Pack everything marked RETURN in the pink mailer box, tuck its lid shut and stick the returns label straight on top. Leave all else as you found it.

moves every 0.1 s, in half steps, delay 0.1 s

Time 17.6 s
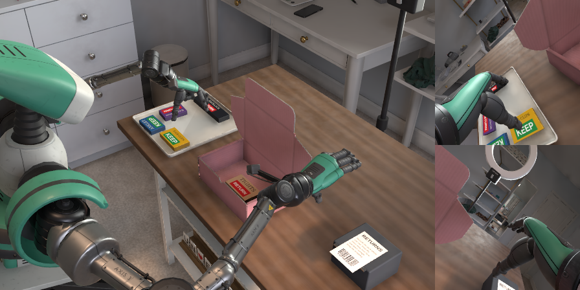C537 R562702489550576542558434548096t515488623i521606624m504606625r487607622l472604602e476688387 L469729608500600500414500450096t515509624i524398625m506397626r490460566l478461559e365707601

L454518594
L453518596
L453518596500502500500
L453518596
L454518594
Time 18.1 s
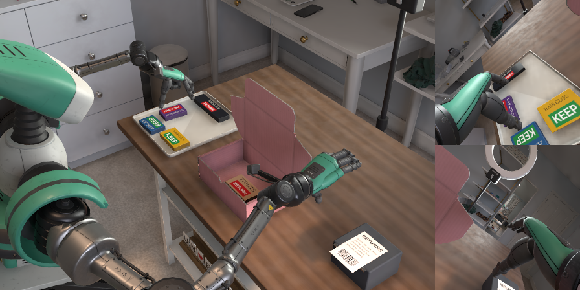C537 R562702489550576542558434548096t515488623i521606624m504606625r487607622l472604602e476688387 L456734634500600500413500451096t515509624i524398625m506397626r490460566l478461559e354700601

L464514573
L481506534
hold
hold
hold
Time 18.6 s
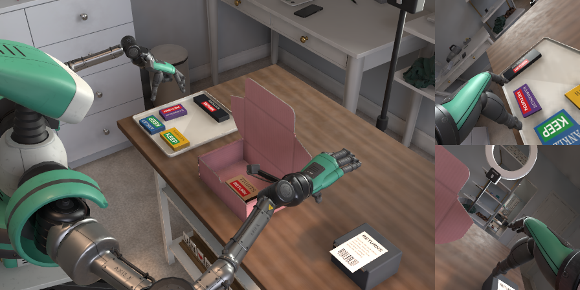C537 R562702489550576542558435548096t515488623i521606624m504606625r487607622l472604602e476688387 L450737646501600500413500451096t515509624i524398625m506397626r490460566l478461559e352699601

L500500500
L502504498t500502500i500498500m500499500
L509526491
L516550483
L516558481i500499500
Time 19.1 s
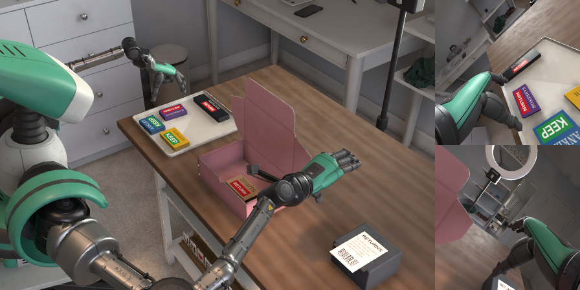C537 R562702489550576542558434548096t515488623i521606624m504606625r487607622l472604602e476688387 L451740645500600500413500451096t515511623i524396625m506396626r490460566l478461559e353702601

L511554485i500499500
L507544491
L502534498
L500518500
hold
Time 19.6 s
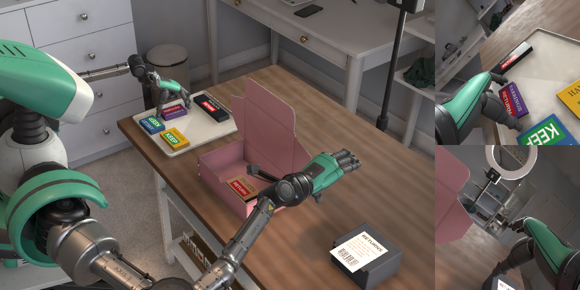C537 R562702489550576542558435548096t515488623i521606624m504606625r487607622l472604602e476688387 L454753642500600500413500451096t515511623i524395625m506396626r490460566l478461559e354706600

Lm500499500
Lt500494501i500503501m500502500
Lt500492501i500505501m500504500
Lt500493501m500505500
Lt500495500i500504500m500505500
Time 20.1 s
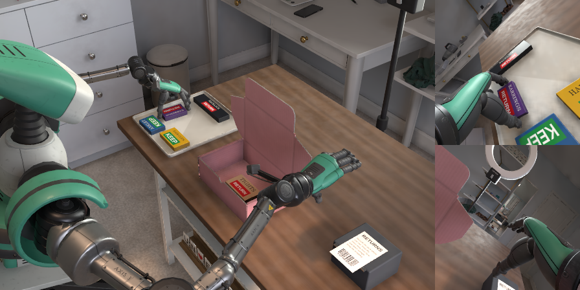C537 R562702489550576542558435548096t515488623i521606624m504606625r487607622l472604602e476688387 L454753642501600500413501451090t515504625i524400626m506398625r490460566l478461559e354706600

Lt500496500i500504500m500505500
Lt500496500m500505500
Lt499500500i500499500m500506500
Lm500506500
Lm500506500
Lt501495500i500501500m500501500
